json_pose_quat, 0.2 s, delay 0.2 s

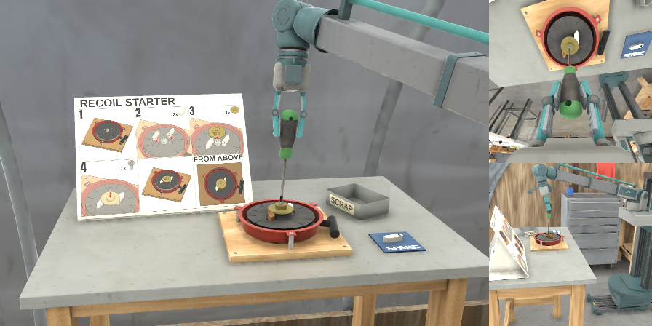R 853 462 1100, -24 9 -97, -17 -98 -5, 32. Camera -147 705 1341, 95 -14 -29, -15 -99 1
{"arm": {"position": [0.853, 0.462, 1.100], "rotation": [0.034, -0.988, 0.080, 0.124], "gripper": 0.032}}

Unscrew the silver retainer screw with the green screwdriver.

{"arm": {"position": [0.860, 0.466, 1.108], "rotation": [0.050, -0.941, 0.302, 0.144], "gripper": 0.023}}
